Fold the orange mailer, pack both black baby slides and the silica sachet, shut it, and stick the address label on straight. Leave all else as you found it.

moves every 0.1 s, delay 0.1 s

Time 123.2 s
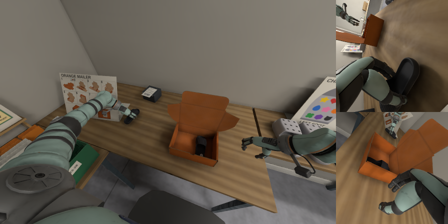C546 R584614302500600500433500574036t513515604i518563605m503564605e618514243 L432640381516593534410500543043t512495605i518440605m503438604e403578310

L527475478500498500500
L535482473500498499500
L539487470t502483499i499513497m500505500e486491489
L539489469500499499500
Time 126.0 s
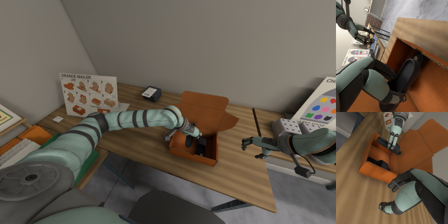C546 R584614302500600500433500574036t513515604i518563605m503564605e618514243 L526621328512593536405500531033t512491605i518446606m504444605e427584319

L499534497
L499539496
L499537497t503483498i499512496
L499529498
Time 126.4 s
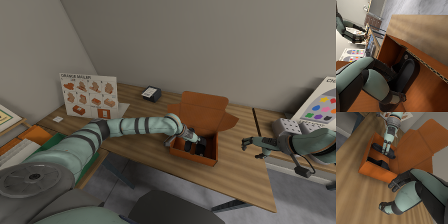C546 R584614302500600500433500574036t513515604i518563605m503564605e618514243 L526634327511593535405500531033t512491605i518446606m504444605e427591315

L499520498
L499510498
hold
hold
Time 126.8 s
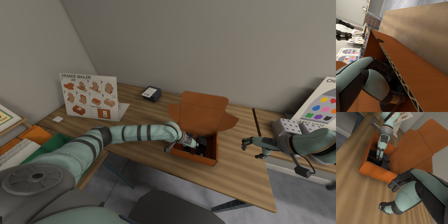C546 R584614302500600500433500574036t513515604i518563605m503564605e618514243 L526644326512593536405500531033t513491605i518446606m504444605e428596311

hold
Lt501491499i500506498m500502499
Lt500501500i500501500m500501500
Li500499500m500499500
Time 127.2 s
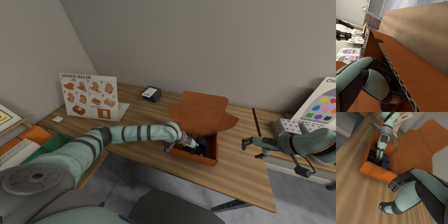C546 R584614302500600500433500574036t513515604i518563605m503564605e618514243 L526644326512593536405500531033t513491605i518446606m504444605e428596311

Lt500501500i500498500m500498500
Lt500501500i500498500m500497500
Lt500502500i500498500m500497500
Lt500506500i500488499m500487500
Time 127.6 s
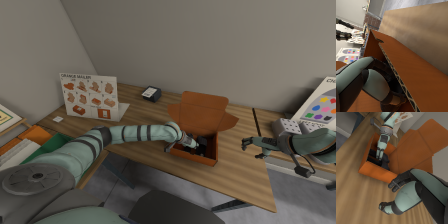C546 R584614302500600500433500574036t513515604i518563605m503564605e618514243 L526644326512593536405500531039t513494605i518443606m504442605e428596311

Lt500512499i499476498m500482500
Lt500513499i499476498m500481500
Lt500507500i500487500
Lt500501500
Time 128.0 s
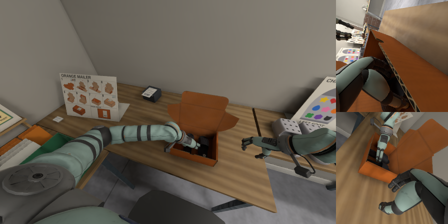C546 R584614302500600500433500574036t513515604i518563605m503564605e618514243 L526644326512593536405500531068t512504604i517423605m504425605e428596311

Lt500496500
L499489499t500495500i500501500
L499471498t500496500i500501500
L497459497500499500500
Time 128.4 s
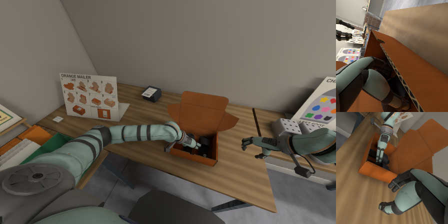C546 R584614302500600500433500574036t513515604i518563605m503564605e618514243 L526642326512593536405500531071t513504604i518419605m504420605e427595312

L494457497499498500500
L487461500497495499500e488483507
L477469505495490499500
L469479508493486498500
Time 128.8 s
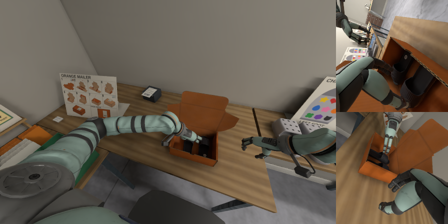C546 R584614302500600500433500574036t513515604i518563605m503564605e618514243 L523625326511593534404501527069t513502604i518420605m504420605e423587316

L467487509492484498500
L466493510492484498500
L466496511493484498500
L467497510493484498500
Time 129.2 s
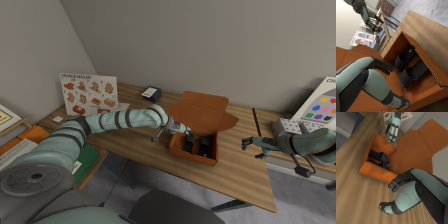C546 R584614302500600500433500574036t513515604i518563605m503564605e618514243 L509619330507596525400506503069t513502604i518420605m504420605e410581313

L467496510492484498500
L466496510492484498500
L466496511493483498500
L466497510493483498500
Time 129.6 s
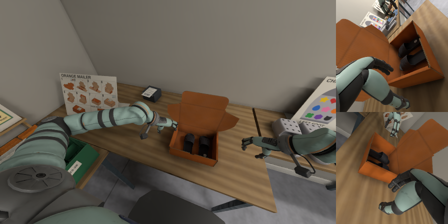C546 R584614302500600500433500574036t513515604i518563605m503564605e618514243 L494618334505599515403508477069t513502604i518420605m504420605e398576307

L466497509494484498500
L465497509495484499500
L464498509496483499500e481484482
L464498509498482499500e482486480
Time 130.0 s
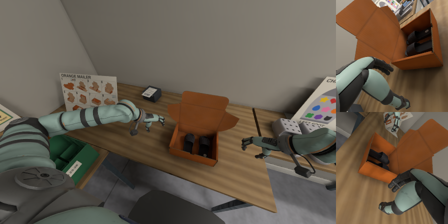C546 R584614302500600500433500574036t513515604i518563605m503564605e618514243 L479617339505600507412508453069t513502604i518420605m504420605e387568299

L464499508499482499500
L464500507500482500500
L464500507500482500500
L464499508501482500500
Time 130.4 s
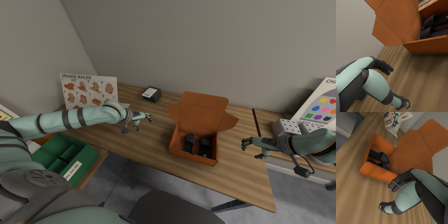C545 R584614302500600500433500574036t513515604i518563605m503564605e618514244 L462617343506600506429508430069t513502604i518420605m504420605e380561291

L464499508501482501500
L464500507501482500500
L465500507501482500500
L465499507501482500500
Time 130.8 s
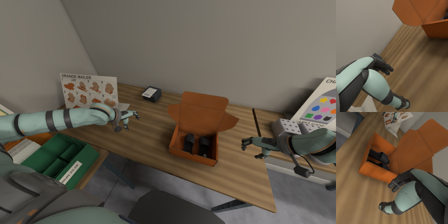C545 R584614302500600500433500574036t513515604i518563605m503564605e618514244 L446618347504600508451509413069t513502604i518420605m504420605e375552283

L464499507501482501500
L464500507500482501500
L464500507500482500500
L463500506501482500500
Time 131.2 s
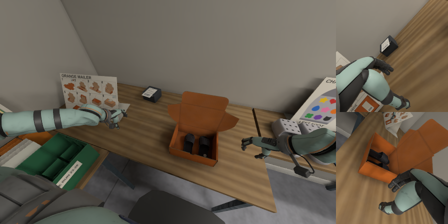C545 R584614302500600500433500574036t513515604i518563605m503564605e618514244 L430618351502600509477509403069t513502604i518420605m504420605e374546279

L462502505500482500500
L461503506500482500500
L460504506499482500500
L459505505499482500500
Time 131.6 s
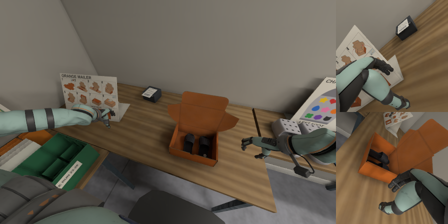C545 R584614302500600500433500574036t513515604i518563605m503564605e618514244 L413620355501600509505509401069t513502604i518420605m504420605e373542276

L460506505499481500500
L460506504499481500500
L460506504499482500500
L459506505498482500500
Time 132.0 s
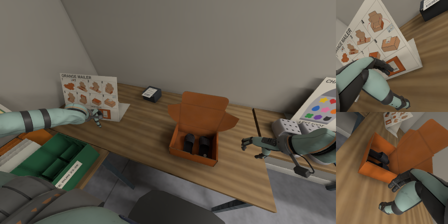C545 R584614302500600500433500574036t513515604i518563605m503564605e618514244 L395623358500600507533507406069t513502604i518420605m504420605e372544275

L460506505498482500500
L460507504499482500500
L460507504499482500500
L460506505498482500500
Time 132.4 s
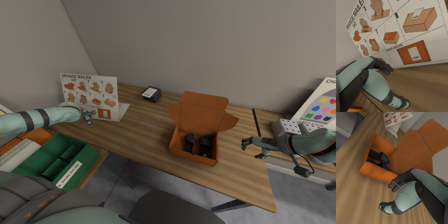C545 R584614302500600500433500574036t513515604i518563605m503564605e618514244 L377626360499600505557504418069t513502604i518420605m504420605e372549275

L461506505498483500500
L461507505499483499500
L461507505499482500500
L461506505499482500500
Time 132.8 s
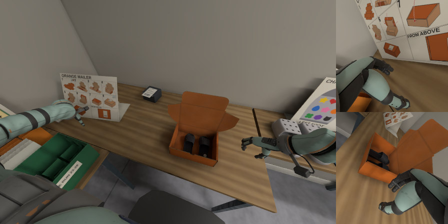C545 R584614302500600500433500574036t513515604i518563605m503564605e618514244 L358630363500600502578501437069t513502604i518420605m504420605e373558278

L460506506499482500500
L471505504499486500500
L489502501
hold
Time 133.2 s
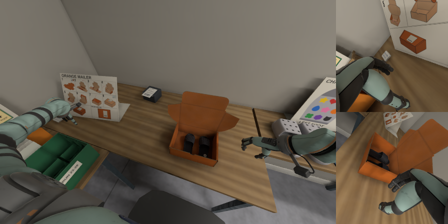C545 R584614302500600500433500574036t513515604i518563605m503564605e619514244 L342633365501600500591499459069t513502604i518420605m504420605e378567285

hold
hold
hold
L502499499
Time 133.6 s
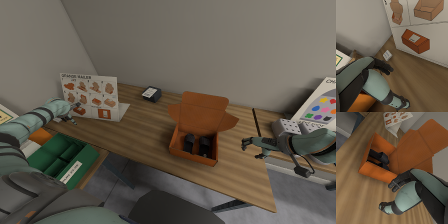C545 R584614302500600500433500574036t513515604i518563605m503564605e618514244 L341633365500600500591500460069t513502604i518420605m504420605e378568285

L503498499
hold
hold
hold
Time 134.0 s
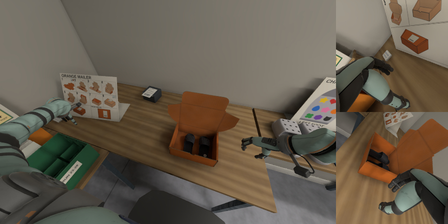C545 R584614302500600500433500574036t513515604i518563605m503564605e618514244 L342633365500600500591500459069t513502604i518420605m504420605e378568285

B500503500
B501513500
B502526500
B503539500
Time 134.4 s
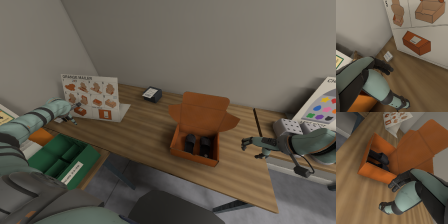C545 R583615303499600500433500574036t513515604i518563605m503564605e617514244 L341632366499600500591501459069t513502604i518420605m504420605e377568286

B503549500
B503555500
B504557500
B504554500
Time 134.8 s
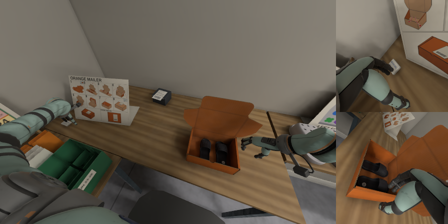C546 R584614302500600499433501574036t513515604i518563605m503564605e622514242 L342634365500600500591499459069t513502604i518420605m504420605e382568284

L503496498 B503547500
B502536500
B502523500
hold
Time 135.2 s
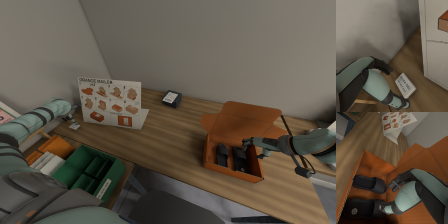C546 R585614302500600499433501574036t513515604i518563605m503564605e622514242 L343634365501600500591499459069t513502604i518420605m504420605e381567283

hold
hold
hold
hold
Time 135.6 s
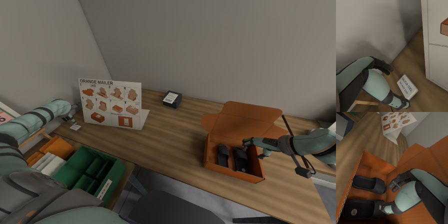C545 R584615302500600500433500574036t513515604i518563605m503564605e618515244 L342632365500600500591500459069t513502604i518420605m504420605e377567285

hold
hold
hold
hold
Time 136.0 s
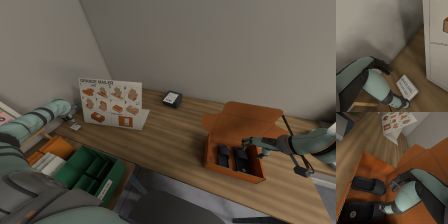C546 R584614302500600500433501574036t513515604i518563605m503564605e619514243 L342634365500600500591499459069t513502604i518420605m504420605e379568285

L498507498500498500500t500503500i500497500m499497500
L493519498500496500500t500504500i500496500m499496500
L493522499500496501500
L496519499m500498500
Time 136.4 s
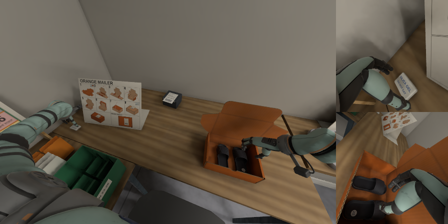C545 R584614302500600500433500574036t513515604i518563605m503564605e618514244 L340639365500600500593499463076t512505604i518416605m503417605e380571287

L498517499501499501500
L500514499
L501507498
L501500498500500500500
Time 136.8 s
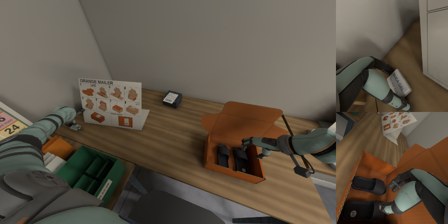C545 R584614302500600500433500574036t513515604i518563605m503564605e618514244 L339647365500600500593500464077t513506604i518416605m503415605e384577290

hold
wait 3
Lt500495500i500505500m500506500
hold
Lt500495500i500504500
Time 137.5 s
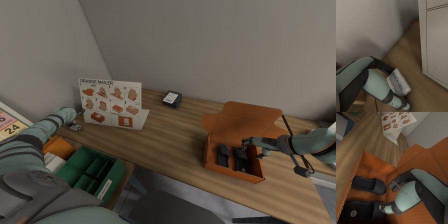C545 R584614302500600500433500574036t513515604i518563605m503564605e618514244 L339647365500600500593500464072t513503605i518419606m503417605e384577290

Lt500495500i500504500m500506501
Lt500495500i500504500m500506501
Lt500495500i500504500
Lt500495500i500504500m500505500
Lt500495500i500504500m500505500
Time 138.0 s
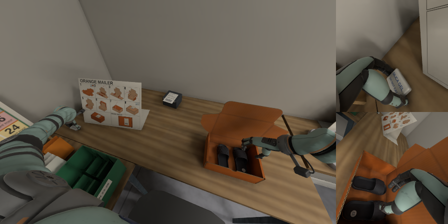C545 R584614302500600500433500574036t513515604i518563605m503564605e618514244 L339647365500600500593500464060t513496604i518424605m503423605e384577290

Lt500501500i500499500m500505500
Lt500501500i500499500m500505500
Lt500497500i500502500m500501500
Lt500490500i500506500m500501500
Lt501484500i500509500m500503500
Lt501485499i500509500m500504500
L500499499t501486499i499510500m500505500
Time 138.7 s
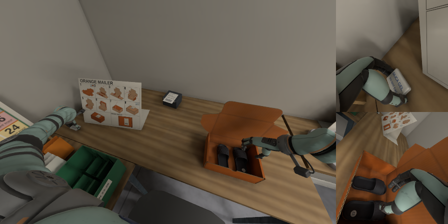C545 R584614302500600500433500574036t513515604i518563605m503564605e618514244 L339647365500600500593500464055t513493605i518426605m503425605e384577290

Lm500506500
L500493499i499510500
L501481499
L503472498
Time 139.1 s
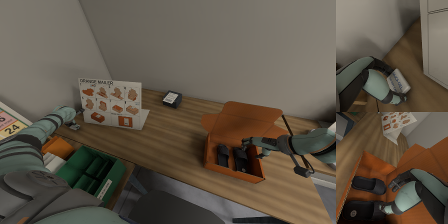C545 R584614302500600500433500574036t513515604i518563605m503564605e618514244 L339645365500600500593500464052t513492605i517428606m503427606e384577290

L506470497
L513472496
L521474494
L527476493
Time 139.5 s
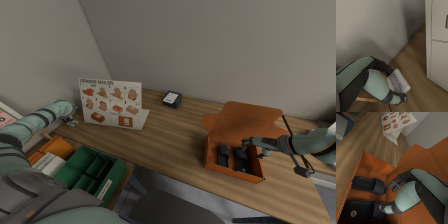C545 R584614302500600500433500574036t513515604i518563605m503564605e619514244 L343634364499600500593501464051t513492605i517428606m503427606e379569285

L529478493
L523483494t499487499
L511491496
L503496498
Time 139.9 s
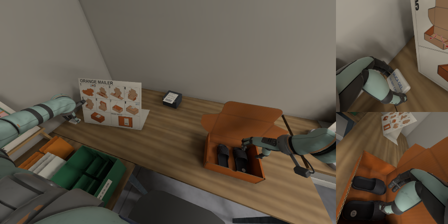C545 R584614302500600500433500574036t513515604i518563605m503564605e618514244 L353626362499600500593501464051t512492605i517428606m503427606e375561281

hold
hold
hold
hold
L500497499
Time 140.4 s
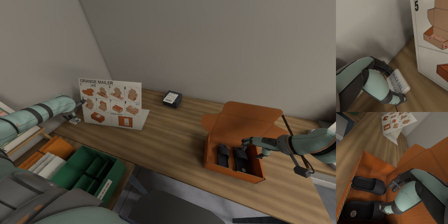C545 R584614302500600500433500574036t513515604i518563605m503564605e618514244 L353626362500600500593500464051t512492605i517428606m503427606e375560281

hold
hold
hold
B500496500
B499485500
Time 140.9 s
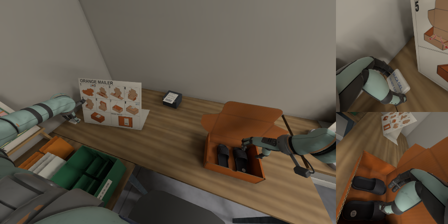C545 R584614302500600500433500574036t513515604i518563605m503564605e618514244 L353626362500600500593500464051t512492605i517428606m503427606e375560281

Lt502487499i500509500m500504499 B498471500
B498458500
B498449500
B497445500
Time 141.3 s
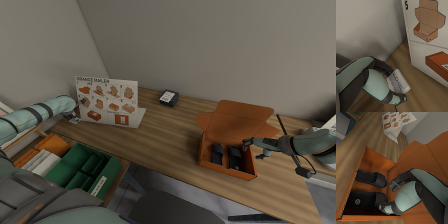C546 R586614302500600499433501574036t513515604i518563605m503564605e622515242 L355627361500600500593500464051t512492605i517428606m503427605e378559280

B497448500
B498455500
B499467500
B499482500
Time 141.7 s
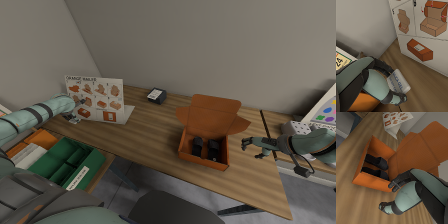C545 R583615303499600500433500574036t513515604i518563605m503564605e616514245 L352624362499600500593501464051t513492605i517428606m503427605e372560282

hold
hold
hold
hold
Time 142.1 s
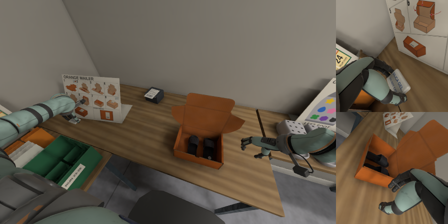C545 R584614303500600500433500574036t513515604i518563605m503564605e618514244 L353626362500600500593500464051t513492605i517428606m503427605e375560281

hold
hold
hold
hold
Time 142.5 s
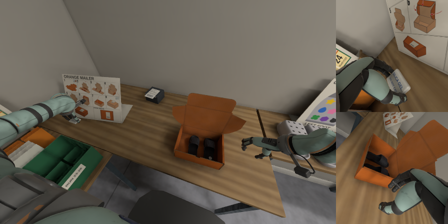C545 R584615302500600500433500574036t513515604i518563605m503564605e618514244 L353626362500600500593500464051t513492605i517428606m503427605e374560281

hold
hold
L517496496501508501500
L535493494501516501500
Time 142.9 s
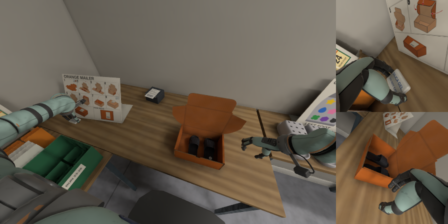C545 R584614302500600500433500574036t513515604i518563605m503564605e619514244 L353626362500600500593500464051t513492605i517428606m503427605e375560281

L540493492501518501500
L540494492502518501500
L540494493501518500500t500487499
L539494494501518500500
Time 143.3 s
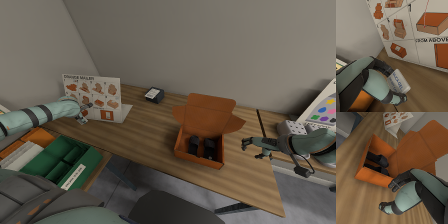C545 R584614302500600500433500574036t513515604i518563605m503564605e618514244 L369624360498600503581504442051t513492605i518428606m503427605e372552277

L539494493501518500500
L539494493501518500500
L540494493501518500500
L540494493501519501500
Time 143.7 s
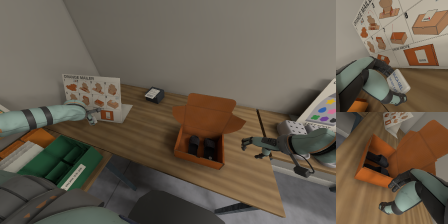C545 R584614302500600500433500574036t513515604i518563605m503564605e618514244 L387622357498600505562505422051t512492605i518428606m503427605e372547276

L539494493502519501500
L539494493502518500500
L539494494501518500500
L539494494501518500500
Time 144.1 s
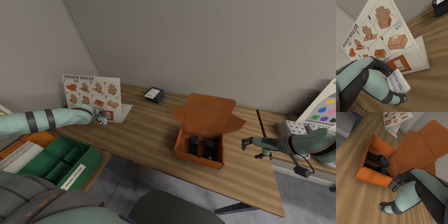C545 R584614302500600500433500574036t513515604i518563605m503564605e618514244 L404620355498600508538508408051t512492605i518428606m503427605e372547276

L539494493501518500500
L539495492501519500500
L540496491501519500500
L540496490500518500500
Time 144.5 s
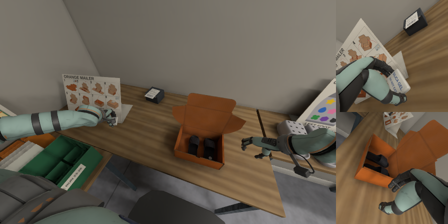C545 R584614302500600500433500574036t513515604i518563605m503564605e618514244 L421619352499600510510510401051t512492605i518428606m503427605e373549277

L540497490499518500500
L541498489499519500500
L541498489499519499500
L541497489499518499500
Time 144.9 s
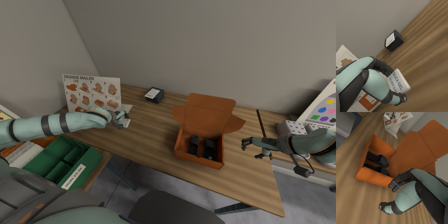C545 R584614302500600500433500574036t513515604i518563605m503564605e618514244 L439618348501600509482509402051t512492605i518428606m503427605e374556281

L541497489500518500500
L541498489500519500500
L540498489499518499500
L540497489499518499500
